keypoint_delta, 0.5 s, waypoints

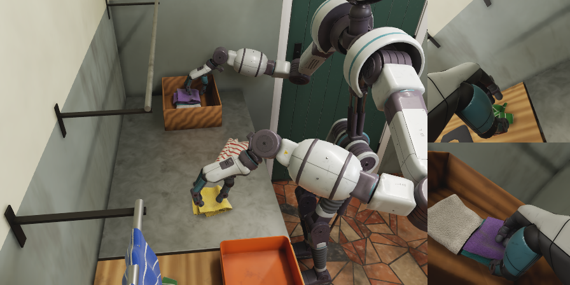R -110 1040 1858, -13 99 -1, -99 -13 -9, 41, tips 21 27 153, 30 89 154, 6 88 154. L -18 825 808, -24 97 -7, 93 25 26, 42, tips 21 -27 153, 30 -89 155, 6 -90 154. Base. Camera 1913, 0 60 80, 100 1 0

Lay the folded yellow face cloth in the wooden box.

R509496502495500499504500499t500501500i500499500m500500500 L500500500504501501496499499t500500500i500500500m500501500 B500500500
